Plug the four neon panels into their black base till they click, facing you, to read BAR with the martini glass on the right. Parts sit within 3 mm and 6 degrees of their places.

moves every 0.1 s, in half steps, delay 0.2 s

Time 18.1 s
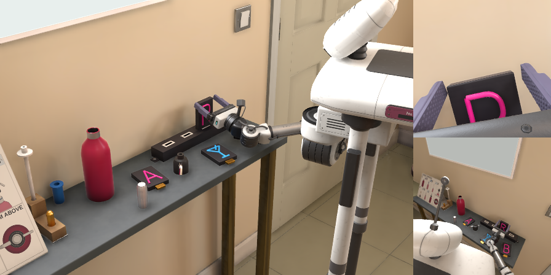C528 R498717722431471567569502572093e628727696

R507512484467512458500
R507518484464508454500
R511524485462506453500
R513530485460504453500
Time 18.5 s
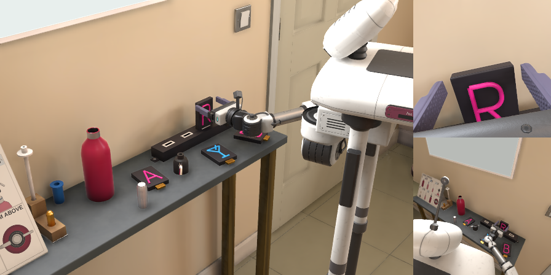C528 R499719719433502574574497567093e627712699

R520536486458502454500
R526540488456500454500
R534542489456496454500
R544544493456490456500e517448474
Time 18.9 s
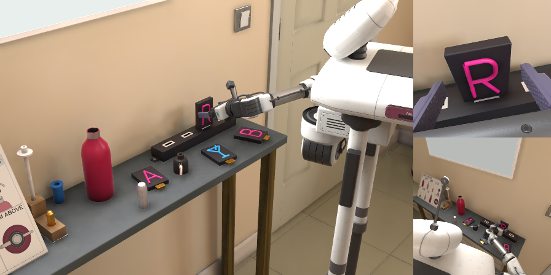C528 R503725717442542569573491567093e625690698

R551546498455486458500e526496487
R557544507455482460500e527522494
R562542512457478460500
R568542521461474461500
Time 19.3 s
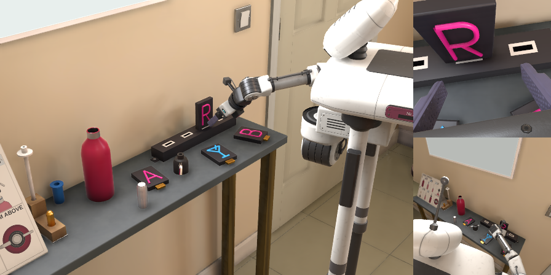C528 R512734716456576547565491575093e627679693

R566538525464474463500
R559536529467478468500
R544530526474482475500e486510511
R524524518487488484500e487506509
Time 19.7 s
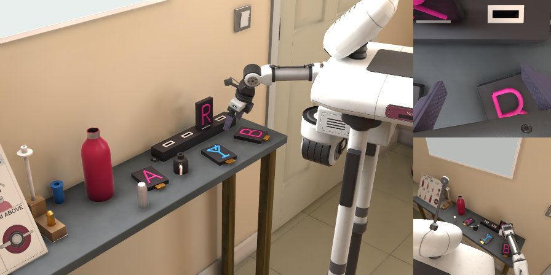C528 R525742721474595518549497587093e630683693

R510514510e489504506
R503508504e495504503
R500504502500500500500e498498500
hold
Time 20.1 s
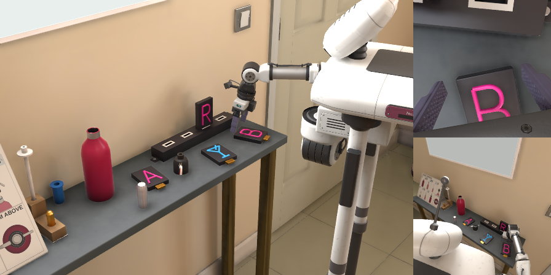C528 R530746724482598508543500590093e628685695

hold
R500506500500502500500
R500514500
R500526500
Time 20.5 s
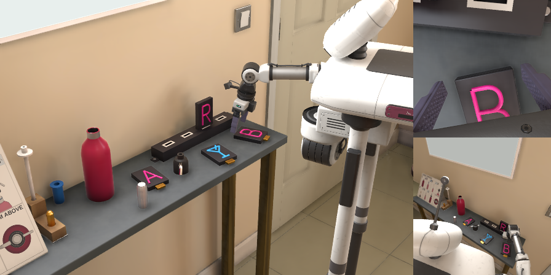C528 R530747724482598508543500590093e628685695

R500532500
R500528500
R500520500
R500510500
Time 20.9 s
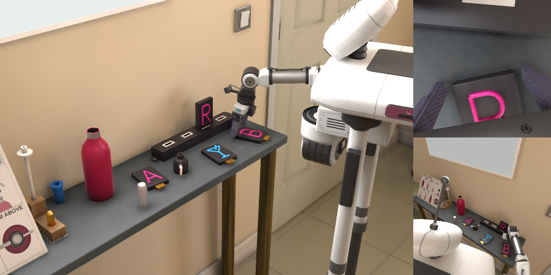C528 R530752724482598508543500590093e628687696

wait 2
R500500500500500500460
R500500500500500500460
R500500500500500500460
hold
R500500500500500500460
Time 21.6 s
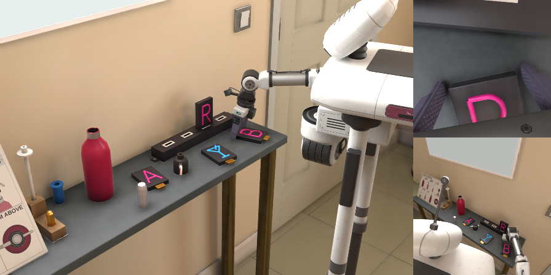C528 R530754724482598508543500590093e628689696

R500500500500500500490
R500500500500500500490
R500500500500500500490
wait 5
R498494498500500502500
R493486493505502505500
R476468482513506516500e514486489
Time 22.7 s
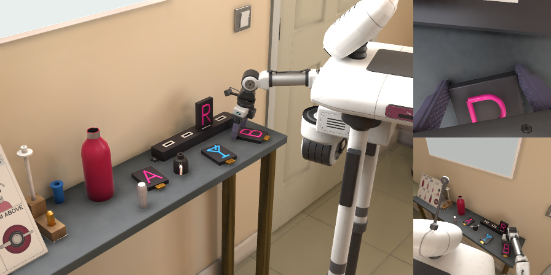C528 R530754724482598508543500590081e628689696

R457452470522508528500e521482483
R439438461528510539500e523486483
R428432458531510543500
R422430457532510545500
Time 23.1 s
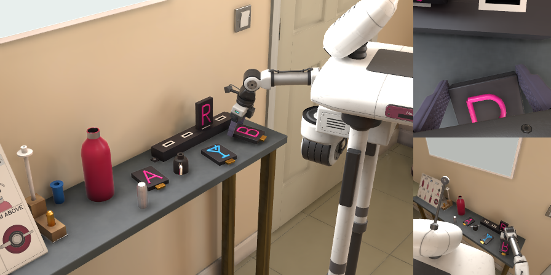C528 R525748721472595517547497588081e631687694

R420432459531510543500
R421432461529508543500
R419434464529508543500
R419438464529508543500
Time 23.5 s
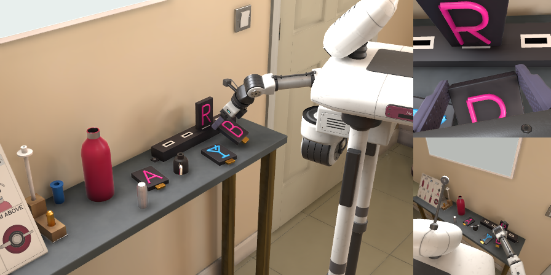C528 R510734712448576539554494584081e631686694

R419440464531508541500
R419444464531506541500
R419448462529506543500
R420456457530506545500
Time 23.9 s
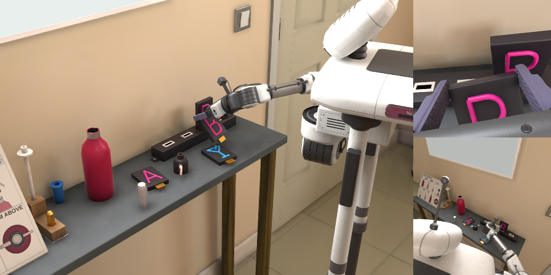C528 R493721704432548556561494579081e619691700

R424462456532506545500
R426470456532506545500
R432478459529506541500
R443490469523506534500
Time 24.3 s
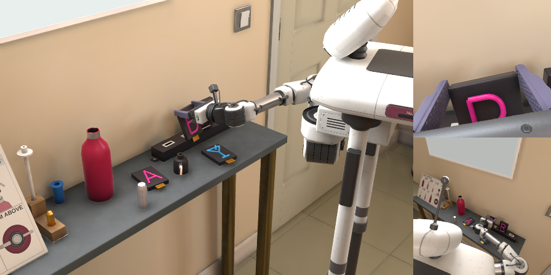C528 R477712696425513565566497576081e597700707

R457500480517504525500
R474504491511502514500
R487504498
hold
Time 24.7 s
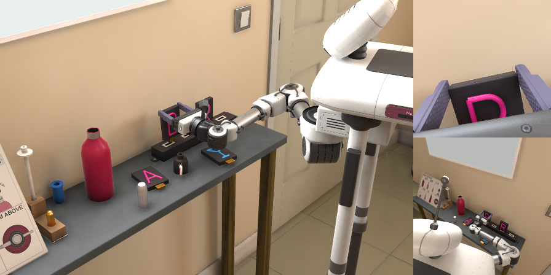C528 R465710689428484568568502573081e577708707

hold
hold
R500502500500500502500
R502506500
R502510500
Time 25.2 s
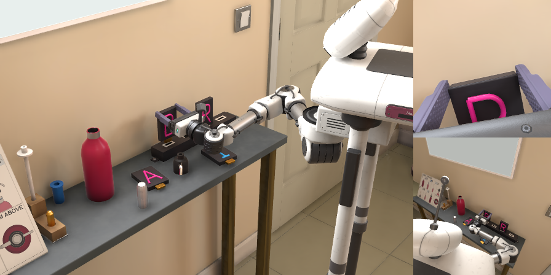C528 R463710688429481568569502573081e575709707

R502512500
R500510500
R500510500
R500512500
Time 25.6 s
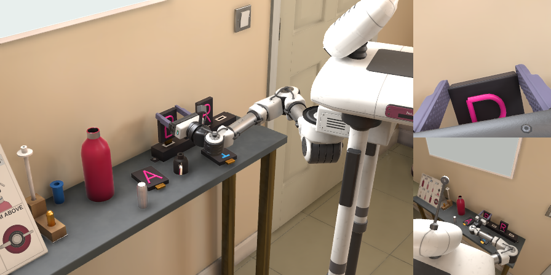C528 R464712688429481568569502573081e575710707

R500512500
R500512500
R500510500
R500510500
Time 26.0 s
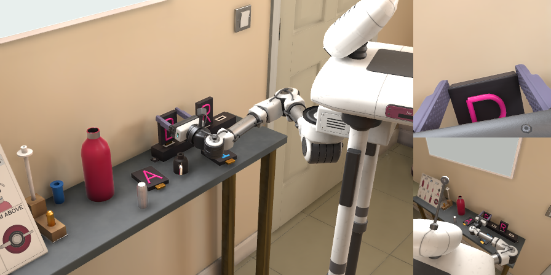C528 R464715688429480568569502573081e574711707

R500512500
R500512500
R498512500
R498516500
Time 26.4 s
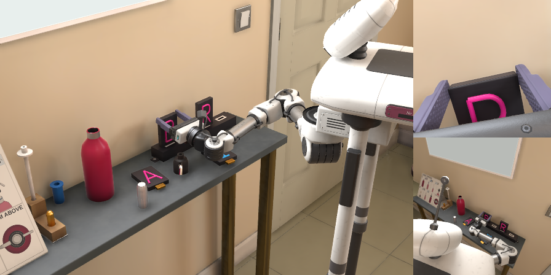C528 R464717688429480568569502573081e574713707

R498522500
R498526500
R496530503
R496534503
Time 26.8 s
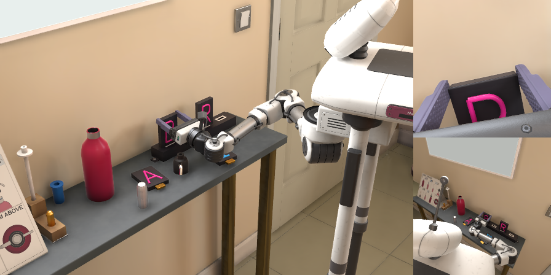C528 R464717688429479567569502573081e574713706

R496504501498500498500
hold
R498504500
hold
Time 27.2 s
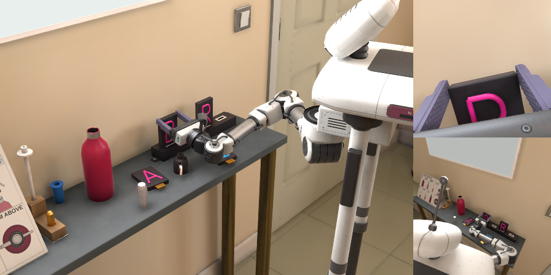C528 R464717688430477567569502573081e574714706

hold
hold
R500500500500500500500
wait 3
R498500500500500500512
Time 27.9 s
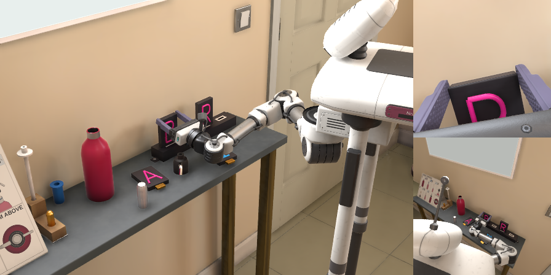C528 R464717688430477567569502573081e574713706

hold
hold
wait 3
R502500500
R505504495497500496500
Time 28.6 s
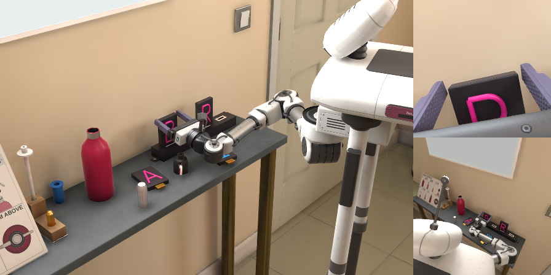C528 R463717688429477567569502573093e574713706

R512506489493500493500
R522510477482500483500
R530518465472502473500
R522528459462504463500
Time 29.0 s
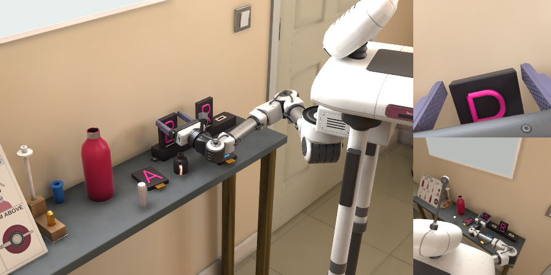C528 R465718687429482568569502573093e574714706

R508538458454504456500
R485546458449504451500
R466552456447506450500
R447554452445506450500
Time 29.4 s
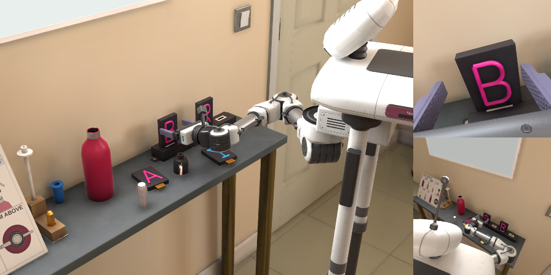C528 R468724679431520569571503570093e572715706

R436554446445506450500e392490461
R431552443445506450500e398454460
R430548439445506452500e404428461
R437544440446506454500
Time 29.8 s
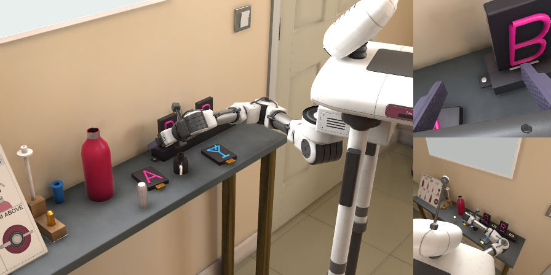C528 R457735669450567555575502566093e553718700

R444536444446506456500
R458530456453506461500e438478458
R473524469465504468500
R487514484478502482500
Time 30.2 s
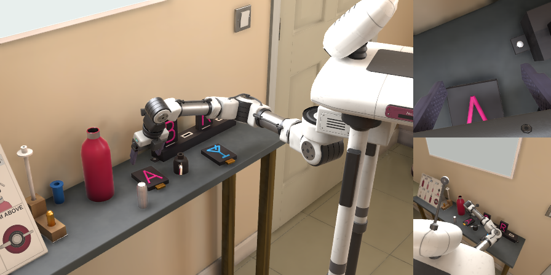C528 R445744657479594526579500562093e534710690

R494514493488502492500
R496508501
R500502500500500500500
R500500500
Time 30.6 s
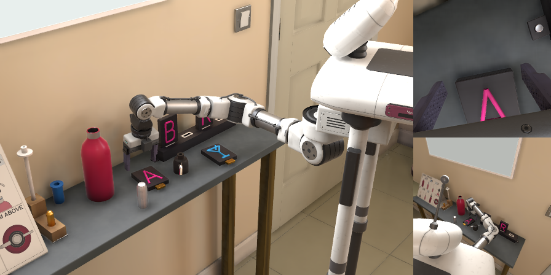C528 R442747654491599513580499560093e528708685

hold
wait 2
R498506502502500502500
R497516505503500504500
R497526505503500504500
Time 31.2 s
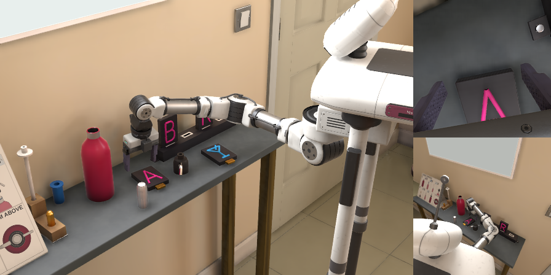C528 R442747654491599513580499560093e528708685

R498532502e508484509
R500528500
R500520502
hold
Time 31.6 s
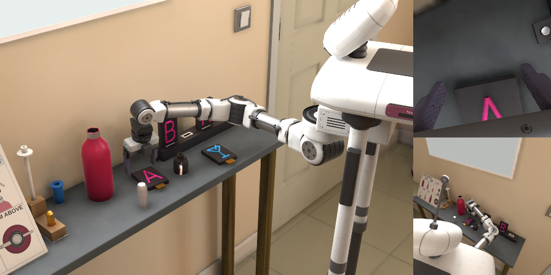C528 R442752654489598515580499560093e529709686

R500504500
hold
R502500500500500500460
R500500500500500500460
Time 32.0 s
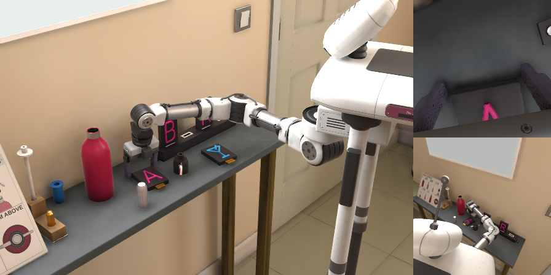C528 R442754655489598515580499560093e529708686

R500500500500500500460
R500500500500500500460
R500500500500500500490
R500500500500500500490
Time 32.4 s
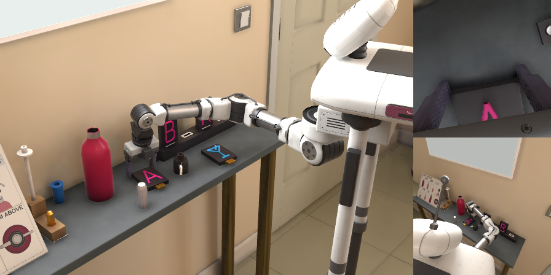C528 R442754655489598515580499560081e529708686

R500500500500500500490
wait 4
R500492500
R502478502502500502500
R509446506509502506500
R521414514517502513500
R536388525524502519500e542430526
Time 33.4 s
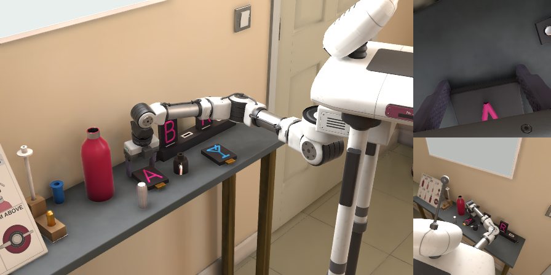C528 R442753655489598516580499560081e529707686

R549380539532500526500e562418534
R561386549539500531500e585400536
R567400558543498532500e597410535
R571416567546496533500e609430535
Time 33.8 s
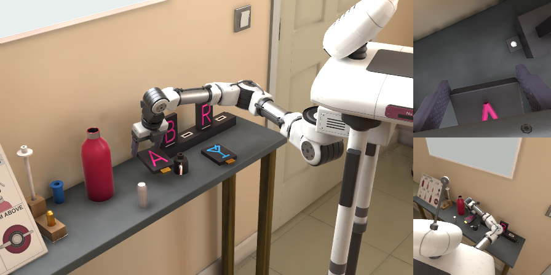C528 R448732660476592532580501559081e537695691

R573426575546496535500e616460535
R573438579546496537500e622486536
R572448581547494539500
R566462582547492539500
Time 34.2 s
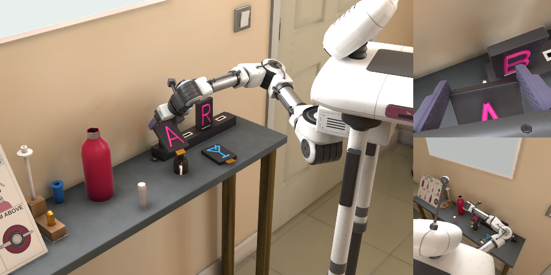C528 R462714673454569556579502562081e559680699

R559474580547492539500
R550486573545492538500
R538494568542492536500
R525504560540492535500
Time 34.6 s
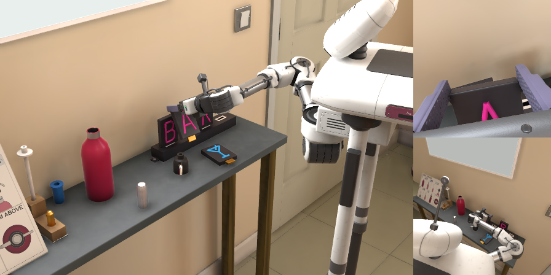C528 R476705690436531570575503567081e586682704

R512510551535492534500
R499514535528494527500
R489514525520496518500
R489510515512498510500
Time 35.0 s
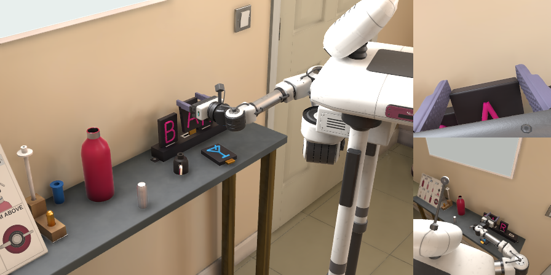C528 R482706702429495570570502571081e601692705

R491508508505498505500
hold
hold
hold
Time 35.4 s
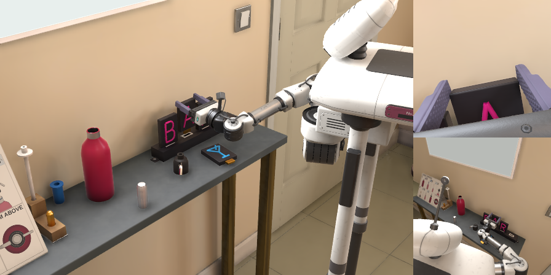C528 R480708706428482567568501573081e601698706

R502500498
R502504498
R500510498502500500500
R500514500
R500516500
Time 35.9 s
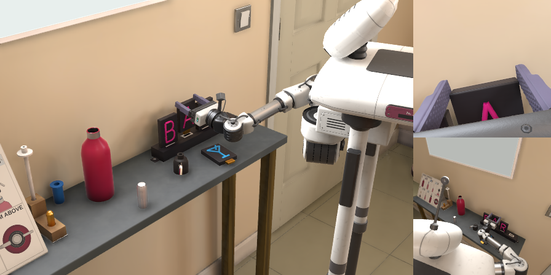C528 R480709706428481567568501573081e601698706

R500516500
R500512500
R500508500
R500504500
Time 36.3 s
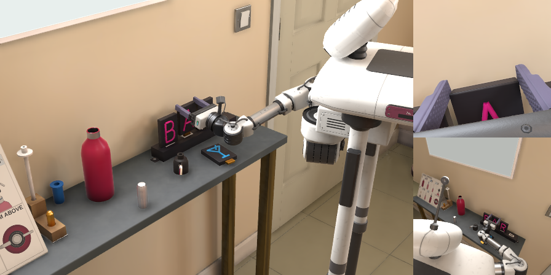C528 R480712705428481567568501573081e601700706

hold
hold
hold
R500498500500500500510
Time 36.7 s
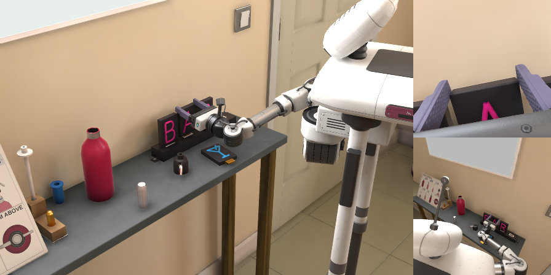C528 R480713705428481567568500573081e601701706

R500498500500500500504
hold
hold
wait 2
R500498500
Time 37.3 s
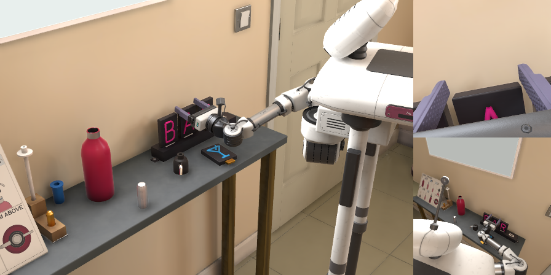C528 R480713705428481567568500573085e601701706

R500494500
R500490500
R500492500
hold
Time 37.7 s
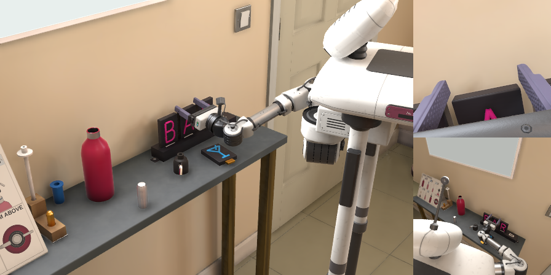C528 R480712705428481567568500573085e601701706

hold
R500500500500500500474
hold
hold
hold
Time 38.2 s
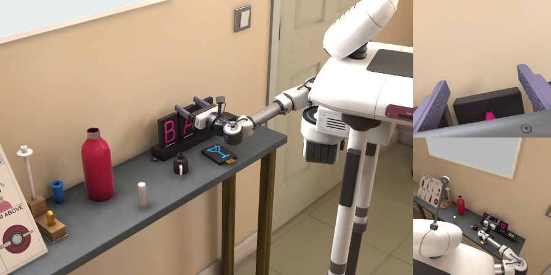C528 R480712705428481567568500573085e601700706

hold
hold
R500502500
R500506500
R500510500
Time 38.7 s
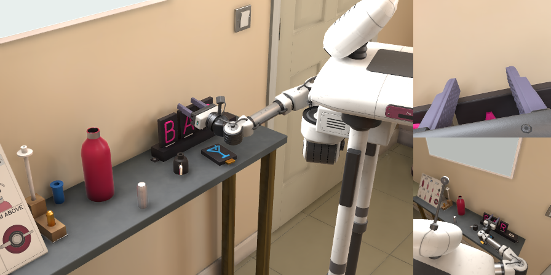C528 R480712705428481567568500573059e601700706

R500512500
R500512500
R500514502e498502500
R500518502e498502500
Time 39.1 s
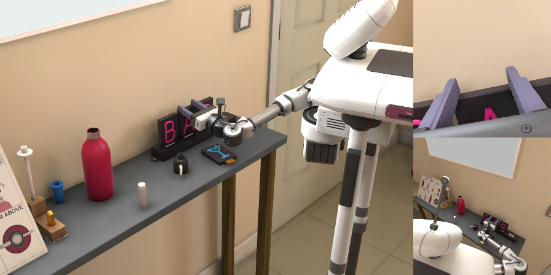C528 R480713705428481567568501573059e601701706

R500524502e498504500
R498528502
R498532502
R498536502
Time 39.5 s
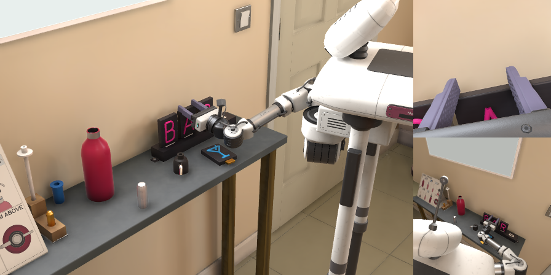C528 R480713705428479566568501573059e600701707

R498504502497500496500
hold
hold
hold
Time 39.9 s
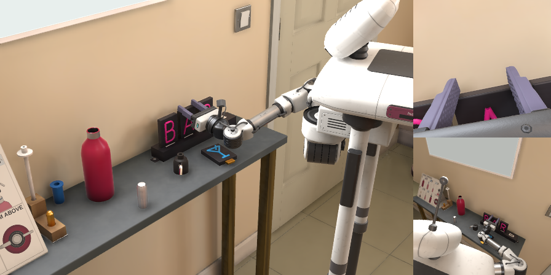C528 R480713705428478566568501573059e600702707

hold
hold
R504504497495502495500
R509500492493504493500
R514494487483506485500
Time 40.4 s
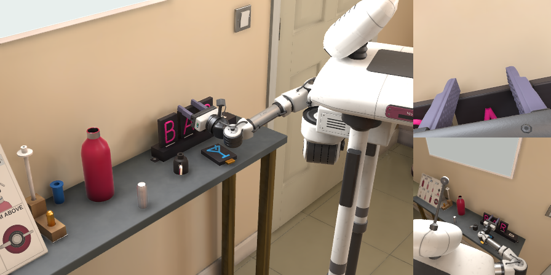C528 R480713705428479566568501573059e600701707

R517492484473508477535
R519504482463510469500
R520522479456510464500
R520540478451510459500
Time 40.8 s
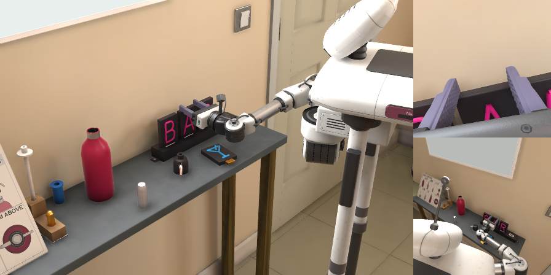C528 R482712704430494571571502570059e601697706

R524554479448508458500
R527568480444508454500
R530574479441506453500
R534576479441504453500
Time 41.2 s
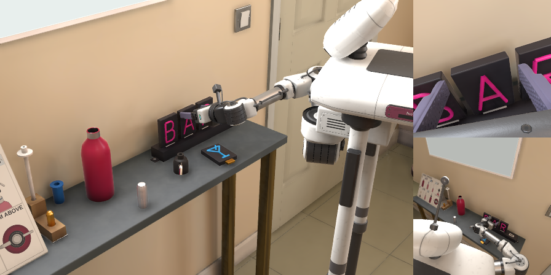C528 R486719700439536570576504565094e600690705

R539574482441502453500
R541570483441502451500
R540558486444502454500
R532546489451502461500
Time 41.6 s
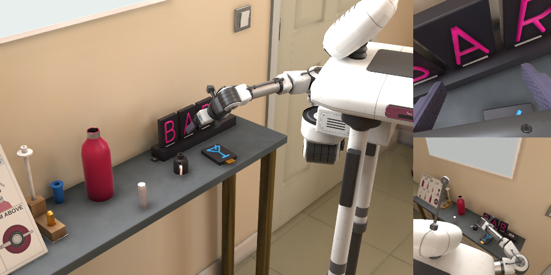C528 R493734696460577549579503561094e599691705

R525534495463500471500
R516522499480500482500
R506514501492500491500
hold
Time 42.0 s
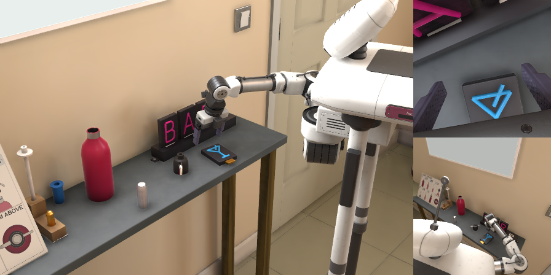C528 R500744694485597519580501559094e597695706

hold
hold
R500506500
R500516500498500500500
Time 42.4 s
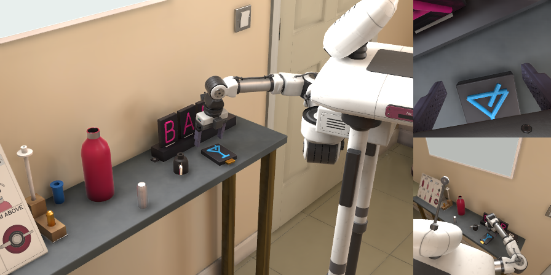C528 R501746694489598515580500559094e596696707

R500528498e504508501
R502534500
R502530500
R500522500
